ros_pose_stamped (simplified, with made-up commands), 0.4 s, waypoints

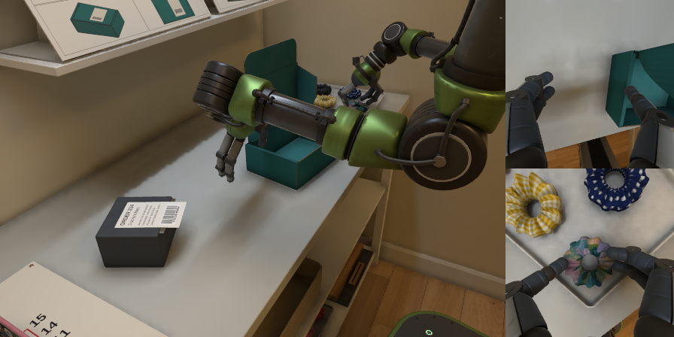R 576 -356 801, 30 -16 -94, -45 -89 1, 55, tips 0 -38 133, 12 29 132, -12 39 133. L 525 215 874, 27 -19 -94, 3 -98 20, 105, tips 0 62 145, 12 -60 147, -12 -60 147. Base. Camera -5 747 1289, 59 -62 -51, -74 -67 -4
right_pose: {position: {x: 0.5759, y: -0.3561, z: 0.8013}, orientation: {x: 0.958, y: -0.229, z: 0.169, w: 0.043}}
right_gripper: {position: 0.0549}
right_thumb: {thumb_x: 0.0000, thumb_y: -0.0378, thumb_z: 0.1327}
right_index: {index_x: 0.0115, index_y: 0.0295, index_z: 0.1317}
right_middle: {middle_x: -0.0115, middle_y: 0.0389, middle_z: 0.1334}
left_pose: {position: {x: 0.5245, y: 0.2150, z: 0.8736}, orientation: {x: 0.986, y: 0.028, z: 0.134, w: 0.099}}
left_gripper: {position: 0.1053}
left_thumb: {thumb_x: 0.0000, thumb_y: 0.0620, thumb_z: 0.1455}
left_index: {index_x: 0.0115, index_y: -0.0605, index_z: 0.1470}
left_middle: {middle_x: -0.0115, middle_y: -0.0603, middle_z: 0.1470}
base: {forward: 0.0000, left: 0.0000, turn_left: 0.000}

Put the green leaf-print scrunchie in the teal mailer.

right_pose: {position: {x: 0.5744, y: -0.3562, z: 0.7983}, orientation: {x: 0.961, y: -0.230, z: 0.147, w: 0.036}}
right_gripper: {position: 0.0520}
right_thumb: {thumb_x: 0.0000, thumb_y: -0.0372, thumb_z: 0.1332}
right_index: {index_x: 0.0115, index_y: 0.0297, index_z: 0.1318}
right_middle: {middle_x: -0.0115, middle_y: 0.0385, middle_z: 0.1340}
left_pose: {position: {x: 0.5249, y: 0.2147, z: 0.8736}, orientation: {x: 0.986, y: 0.028, z: 0.133, w: 0.099}}
left_gripper: {position: 0.1054}
left_thumb: {thumb_x: 0.0000, thumb_y: 0.0614, thumb_z: 0.1454}
left_index: {index_x: 0.0115, index_y: -0.0608, index_z: 0.1469}
left_middle: {middle_x: -0.0115, middle_y: -0.0607, middle_z: 0.1469}
